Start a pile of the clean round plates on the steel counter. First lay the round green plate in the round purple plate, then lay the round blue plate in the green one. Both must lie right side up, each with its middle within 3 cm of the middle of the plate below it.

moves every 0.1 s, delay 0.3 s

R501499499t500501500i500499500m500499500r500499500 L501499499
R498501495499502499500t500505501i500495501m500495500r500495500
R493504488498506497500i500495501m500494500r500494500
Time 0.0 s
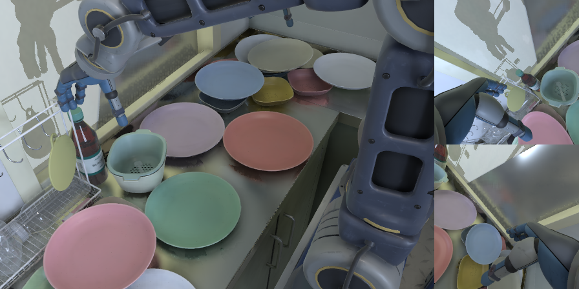C543 R530598465500600500416500554081t513490603i518589604m503590605r489590602e580525382 L452594372500600500584500446081t513510603i518411604m503411605r489410602e542524321

R487509479496511495500t500508501i500493501
R482514470494516493500i500494500m500495500r500495500
R478517464493519492500t500505500m500490500r500490500
R476520462491521492500t500504500i500496500m500495500r500495500
R476522461490522492500t500506500i500493500m500493500r500494500
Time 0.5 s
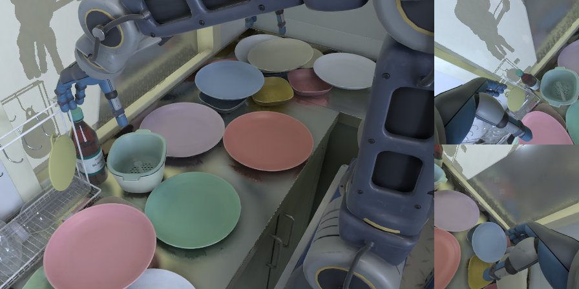C543 R526601459506600495423508563073t513497605i518582606m503584605r489584602e580524379 L452594372500600500584500446081t513510603i518411604m503411605r489410602e542524321

R474525459489523493500t500510500i500495500m500495500r500495500
R473529457487525493500t500506500i500494500m500493500r500493500
R473533456486526494500t500511500i500490500m500489500r500489500
R474535457485527496500t500506500i500495500m500498500r500494500e478506535
R475538458484528497500t500499500i500499500m500499500r500498500e475509537
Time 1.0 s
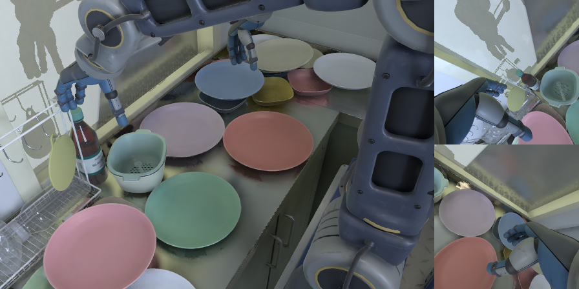C543 R513614437514595473455531584054t513506605i518573605m503573605r490574602e576525380 L452594372500600500584500446081t513510603i518411604m503411605r489410602e542524321

R477539461483528499500t500508500i500495500m500495500r500495500
R480540465484527500500t500506500i500495500m500490500
R485539471485526501500t500506500i500495500m500495500r500495500
R489534477488521502500t500504500i500494500m500495500r500495500
R492528483492515502500t501512497i500492499m500497499
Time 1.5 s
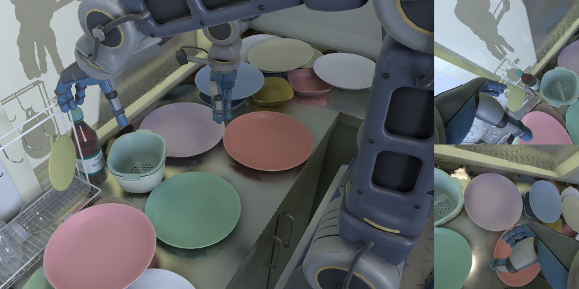C543 R499634413499582442500558582038t513514605i518565606m503565605r490565602e563529398 L452594372500600500584500446081t513510603i518411604m503411605r489410602e542524321

R494521488495509502500t500501500i500498500m500498500r500498500
R496514493t499500500i500499500m500499500r500499500
R499507497t499496501
hold
R501500499
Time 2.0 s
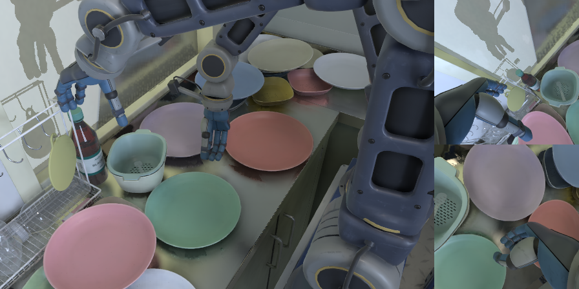C543 R493649403479571432521571567022t513523604i518558605m503559605r490559602e552535408 L452594372500600500584500446081t513510603i518411604m503411605r489410602e542524321

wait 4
R501498500
hold
hold
R501507497
R500514494t500504500i500497500m500496500r500497500
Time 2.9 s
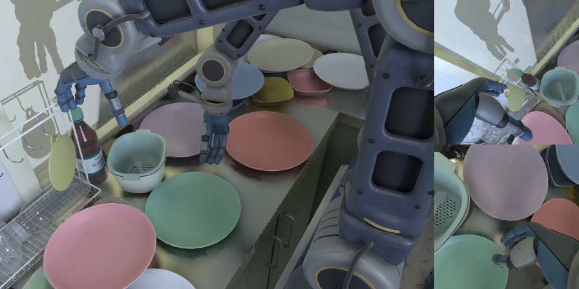C543 R492651403479571433521571567025t512521605i518558605m503558605r490558602e551536409 L452594372500600500584500446081t513510603i518411604m503411605r489410602e542524321

R499517492t500506499m500499500
R499516492t500505500i500495500m500496500r500495500
R499512493t500504500i500495500m500495500r500495500
R499508494500500499500t500503500i500495500r500495500
R499505495t500504500i500495500m500495500r500495500
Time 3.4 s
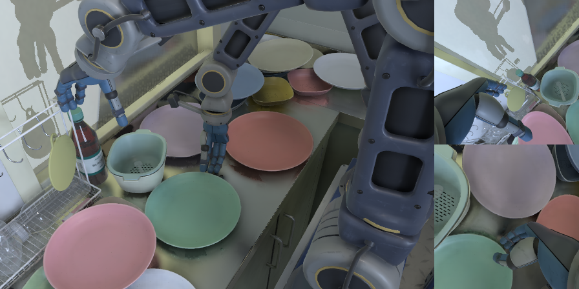C543 R492657400479571432521571567019t513524604i518555605m503556605r490556602e547538410 L452594372500600500584500446081t513510603i518411604m503411605r489410602e542524321

R500503497t500504500i500494500m500495500r500495500
R500503499t500504500i500494500m500495500r500494500
R501503500t500504500i500494500m500495500r500494500
Rt500504500i500495499m500496500r500495500
R501500500t500501499i500497499m500501500r500494500
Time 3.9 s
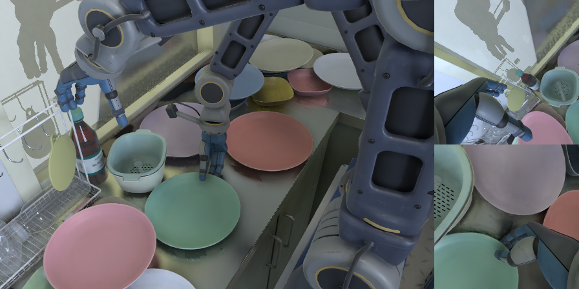C543 R491660398479571432522571567005t513530604i518547606m504548605r490548602e542541410 L452594372500600500584500446081t513510603i518411604m503411605r489410602e542524321

R501499500t501507497i500496498m500500499
R501497501499500501500t501514495i499494498m500499499e504501506
R503494501493500503500t502518493i499492497m500498499r501496498e513503520
R505490501487500504500t502516494m500497499r501495498e523506533
R507483501483500505500i499490496m500496498e531507536
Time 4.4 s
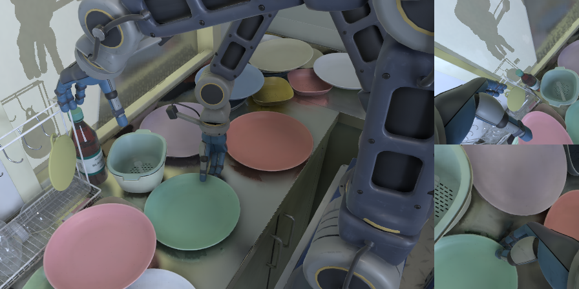C543 R491661398480571432521571567000t513531604i518542605m504544604r489542603e542541411 L452594372500600500584500446081t513510603i518411604m503411605r489410602e542524321

R509478501483500506500e535506533
R512478500486500505500t501516494e534502523
R516481498490500503500i500489495m500498499r500499499e529499512
R516487496e522496503
R513492496e514495498
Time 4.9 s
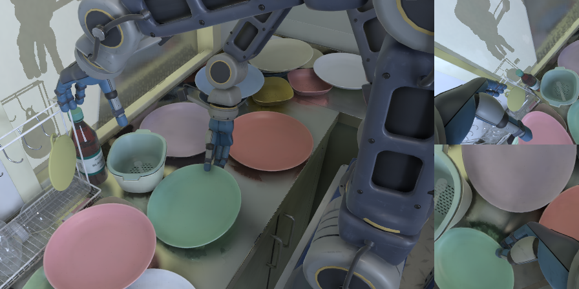C543 R494653399474550417515587548000t513532604i516543606m503543604r490538602e554543425 L452594372500600500584500446081t513510603i518411604m503411605r489410602e542524321

R508496498e506497498
Re502500500
hold
R501500499499500501500
hold
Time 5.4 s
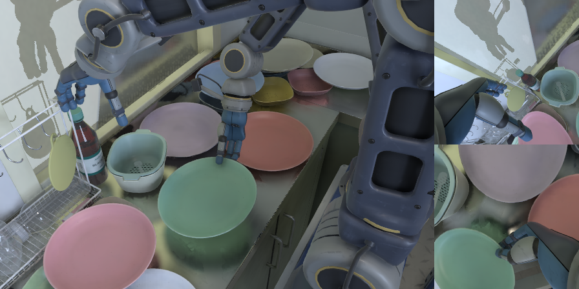C543 R500648397474545415514589543000t513532604i516543605m503543604r489539602e564541427 L452594372500600500584500446081t513510603i518411604m503411605r489410602e542524321

hold
R507498503500502500500
R515497509500505501500
R527494517501510503500
R537491523501514504500
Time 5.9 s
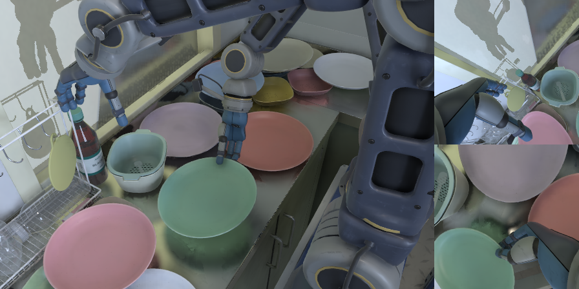C543 R501648397473544414513590542000t513532604i516543605m503543604r489539602e565542428 L452594372500600500584500446081t513510603i518411604m503411605r489410602e542525321

R541493528501516504500t501517493r500500501
R540497531501517503500
R536498534501518501500
R530499535501519500500
R520499536500519500500e520501497
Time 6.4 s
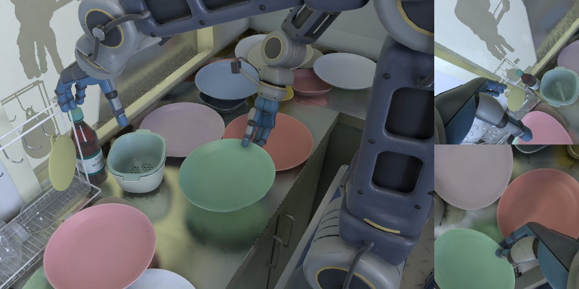C543 R517645410452544424518590540000t513532604i516543605m503543604r489539603e582537422 L452594372500600500584500446081t513510603i518411604m503411605r489410602e542525321

R511499536500518500500
R499499534500518500500
R489499529500518500500
R480499524500519501500t500517493i500490496r500499499
R474499520500519501500
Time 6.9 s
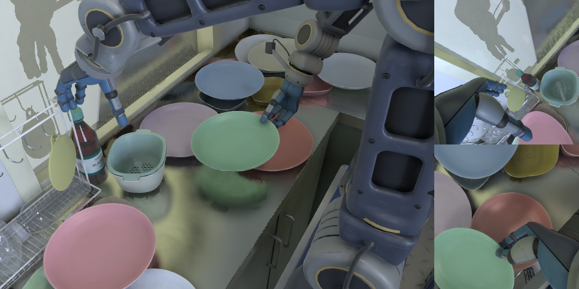C543 R527645430429544445530589533000t513532604i516543605m503543604r489539603e595536419 L452594372500600500584500446081t513510603i518411604m503411605r489410602e542524321

R469499515500518500500
R466500512500518499500
R467504510500514497500
R470509509499509494500
R480513505499505489500
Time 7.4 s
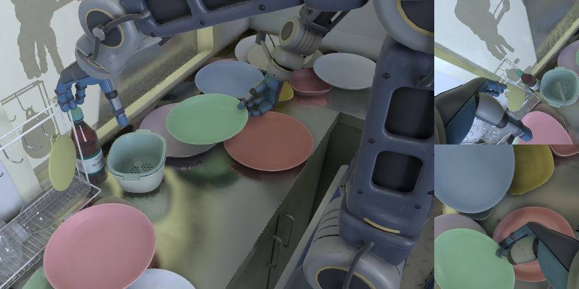C543 R513645442415544472540589520000t512532604i516543605m503543604r489539603e588537422 L452594372500600500584500446081t513510603i518411604m503411605r489410602e542524321

R490514502500502485500t500513495i500492497e456502491
R496511500501501487500t500504499i500497499m500499500
R498508499501500490500t500499500i500501500m500501500r500501500
R500504499500500495500t500497500i500503500m500504500r500504500
Rt500495500i499506500m500506500r499505500
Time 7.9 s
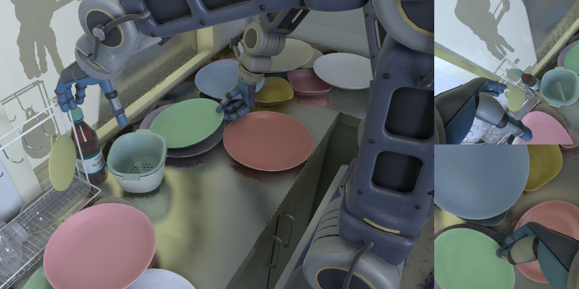C543 R502652446421559483558580514000t512532604i516543606m503543604r489539603e565537421 L452594372500600500584500446081t513510603i518411604m503411605r489410602e542524321

Rt500493500i500510500m500508501r500514499
Rt500496500i501507500r500511499
hold
Rr501503500
R504498500t501499500i501501500m500502500r501502500
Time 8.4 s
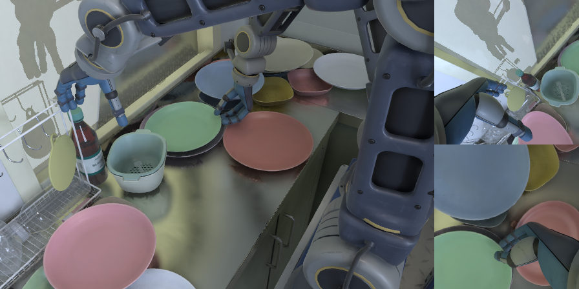C543 R502654446425564483563577514012t512526605i516551605m503550605r488549602e559538419 L452594372500600500584500446081t513510603i518411604m503411605r489410602e542524321

R509495502
R517488508500503499500t500498500i500502500m500503500r500502500
R525479514500509498500i500502500
R530475519501514498500t500498500i500503500m500503500r500502500
R531477523501516498500t500498500
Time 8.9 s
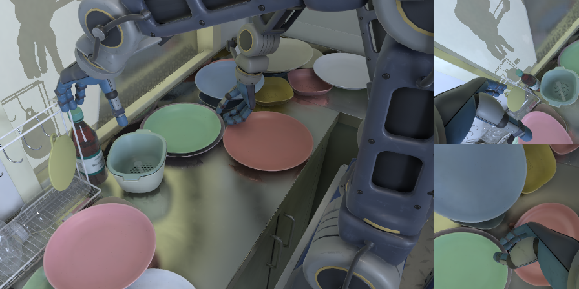C543 R504652447425564483563577514017t513525604i518554605m503554605r490555602e560537419 L452594372500600500584500446081t513510603i518411604m503411605r489410602e542525321

R531482528500516497500t500497500i500502500m500502500r500502500
R531487531500517497500t500498500
R531492532500516497500i500501500
R530497533500515498500
R525502531499512498500
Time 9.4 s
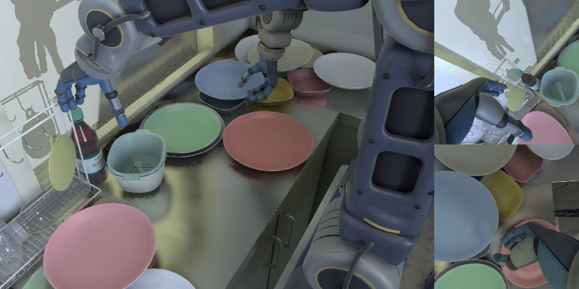C543 R520642460427568504568573497023t512521604i518557605m503557605r489557602e568532411 L452594372500600500584500446081t513510603i518411604m503411605r489410602e542525321

R519506525499509498500e502507517
R513507518500506499500e502506514
R508505512501504500500e501505510
R504503506
hold
